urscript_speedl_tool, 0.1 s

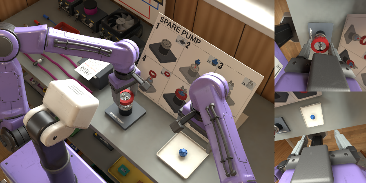R 178 861 502, 0 100 0, 72 0 -70, 94. L -26 971 723, 0 100 0, 81 0 58, 59. Base. Camera 1076, 1 79 61, 100 -2 0

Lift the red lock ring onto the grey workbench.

speedl(in_tool([0.000, 0.000, 0.000, 0.00, 0.00, 0.00]), a=5) # right
rq_move(0) # right
speedl(in_tool([-0.081, -0.001, -0.096, 0.00, -0.01, 0.64]), a=5) # left
rq_move(123) # left
set_base([0.000, 0.000, 0.00])
